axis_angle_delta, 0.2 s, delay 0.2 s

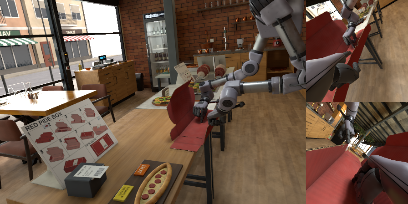R 413 -11 812, 2 45 -89, 3 89 45, 0, tips 21 44 80, 21 50 125, 5 43 74, -11 40 66, -27 37 59. L 246 184 852, -1 1 -100, -74 67 2, 1, tips 33 -78 94, 31 -148 91, 5 -40 64, -11 -38 59, -27 -36 54. Base. Camera -37 1245 1339, 51 -81 -27, -86 -50 -11

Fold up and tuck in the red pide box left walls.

right position: -1.0 0.0 -1.3; rotation: -0.86 0.48 0.15 1.0; thumb: 0.0 0.0 0.0; index: 0.0 0.1 0.0; middle: 0.0 0.0 0.0; ring: 0.0 0.0 0.0; little: 0.0 0.0 0.0
left position: -2.0 0.7 1.2; rotation: 0.00 0.00 1.00 1.5; gripper: 0.0; thumb: 0.0 0.0 0.0; index: -0.1 0.4 0.6; middle: 0.0 0.0 0.0; ring: 0.0 0.0 0.0; little: 0.0 0.0 0.0
base: 0.0 0.0 0.0
